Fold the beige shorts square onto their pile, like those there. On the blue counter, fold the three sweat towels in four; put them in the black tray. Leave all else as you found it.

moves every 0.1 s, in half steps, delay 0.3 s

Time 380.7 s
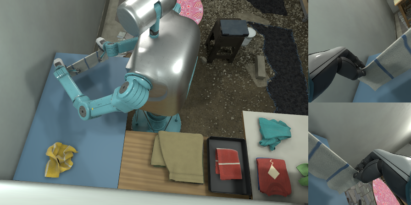C566 R417766471481594529446465577001t515535624i522551626m504550625e502743476 L361766432481594527554534423001t514466625i522449626m502450626e427724343

R515530476505498503500 L516530478505500503500
R519534473505500505500 L519534473505500505500
R520534471507500505500 L518534472508502507500
R520532471507500505500 L520532471508502507500
R520530471507500505500e511506485 L520532471507500505500
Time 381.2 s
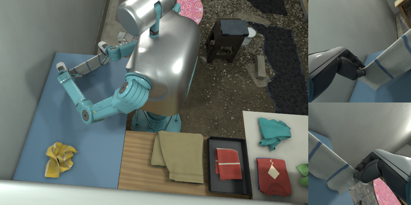C566 R420772467478592531447462576001t515535624i522551626m504550625e506745473 L364772427478592531553538424001t514466624i522449626m502450626e431728338

R520532471505500505500e509506486 L520532471507500503500
R520532471505500505500 L520532471507500505500i496522489
R520530471507500505500 L520530471507500505500
R522530471507500505500 L520532471507500505500
R520532471507500505500 L520532469507500505500t505467486
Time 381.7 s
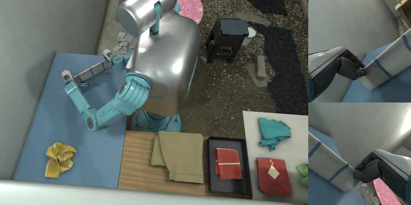C566 R426781459474589537449455573001t515535624i522551626m504550625e509746468 L369781420474589537551545427001t514465624i522449626m502450626e436732329

R520532471508500507500 L520532471509500506500
R520532469509500506500 L520532471509500506500
R520532471509500506500 L520532471509500506500
R520532471509500506500 L520532471510500508500
R520532471509500506500 L518532472510500508500
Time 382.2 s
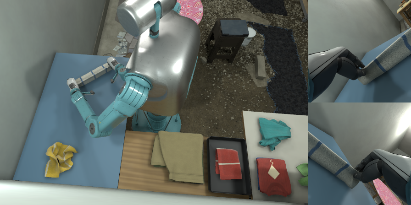C566 R431789452469585543452447570001t515535624i522551626m504551625e512748462 L374789412469585544548553431001t514465625i522448626m502450626e439732322

R517526476509500506500 L515526476509500506500
R513518483505500505500i496477488 L511518483507500503500
R507510492502500502500 L506510491
hold
R500500500 L500502500
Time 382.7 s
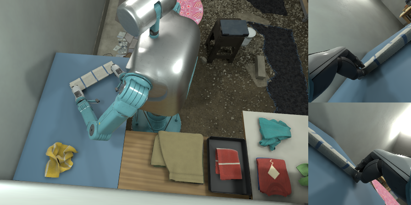C566 R435795445465579550455439565001t515535624i522551626m504551625e512748454 L378795406465579550545562435001t514465625i522448626m502449626e440732319

hold
hold
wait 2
R500502502
L500498502
hold
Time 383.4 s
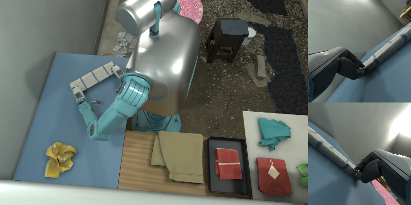C566 R436796445465579550455439565000t515535624i523550626m504551625e512748454 L379796406465579550545561435001t514465625i522448626m502449626e440732319

L500500500
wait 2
R500498500t503525490i496481491m501493496 L500496500t504472488i497519491m502509494
R500494500t502508497i498501499m501506499 L500494500t502490496i499502498m501495499
R500492500t501488500i500521501m501517500 L500494498t501511500i499480501m501483500
R500492500t500481501i499525500m500521501 L500492500t501519500i499475499m501477499
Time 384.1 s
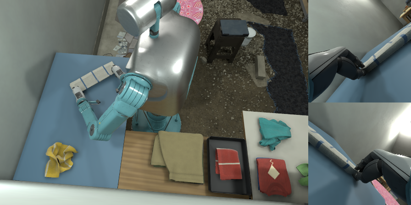C566 R436796445465579550455439565000t515535624i523550626m504551625e512748454 L379796406465579550545561435001t514465625i522448626m502449626e440732319

R500494500t500477501i499524498m500518500 L500492500t501523500i499473499m502479499
R500494500t500487501i499512499m500513500 L500492500t500513500i500488498m501487499
R500492500t500496500 L500494500i500497500m501495500
R500492500i500499500m500503500 L500494502t500499500i500502500m500499500
Ri500499500 Lt500499500
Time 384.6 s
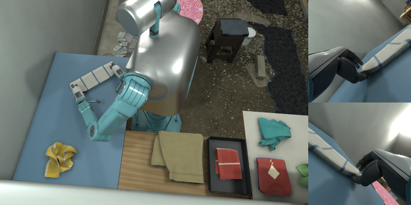C566 R436794445465579550455439565042t515517624i521576625m504573625e513748454 L379794406465579550545561435044t515483624i521422626m504425625e440731317

L500498500
hold
hold
hold
hold
hold
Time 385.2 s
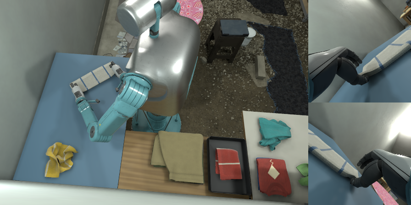C566 R436793445465579550455439565046t515516624i521577625m504577625e513748455 L379793406465579550545561435047t515484624i521422625m504422625e440731317

R508496490 L505496493
R516490478 L511490483
R523480466e506500489 L520482471
R523474464 L525474466
R516472478497492497500 L522474471498498498500
R507474492492484493500 L515474483493496495500
R501480504490480490500 L511474496491496494500
R497482507489478486500 L507476494490494492500
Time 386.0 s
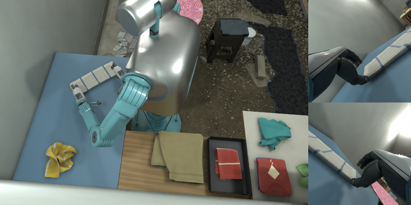C566 R440789439465579549454439565046t515516624i521577625m504577625e515749453 L383789400465579550546561435047t515484624i521422625m504422625e447731308

R495480507489476486500 L507478492490494490500e572544530
R493478508487474486500 L506478489488492490500e567540537
R491480508487474486500 L506478489488492492500e552530534
R491480508487476488500 L503478487488490492500e536520527
R491482504489474488500 L506482489488492492500e525514519
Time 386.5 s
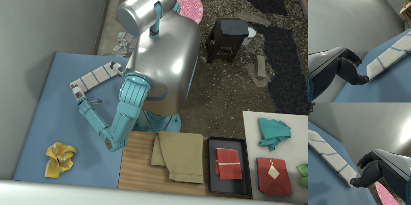C566 R440783439466588532434453558046t515516624i521577625m504577625e519748466 L386782397469586540553551432047t515484624i521422625m504422625e463740312

R491486504494472489500 L506482489490494492500e515508513
R489488504496472489500 L508486488492496493500
R486490503498472490500 L506486489495496495500
R486490501498472490500 L508488488495496495500
R484490501498472490500 L509488486495496495500
